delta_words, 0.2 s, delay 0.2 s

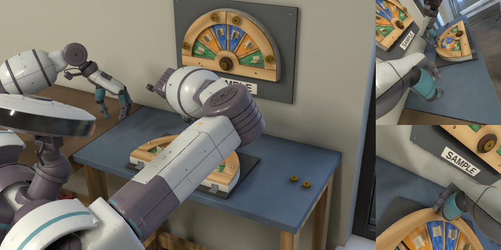R -17 839 1506, 1 100 3, 68 -2 73, 0, tips 8 54 150, 32 58 153, 9 77 155. L -303 806 1586, 0 100 1, -99 0 10, 32, tips 22 -32 154, 34 -84 155, 9 -84 155. Camera 1755, -2 48 88, 100 5 0

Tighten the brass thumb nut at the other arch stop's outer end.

R right 0 tipaway 0t517522492i498493497m499485494 L right 1 near 1 open 1t500500500i500501501
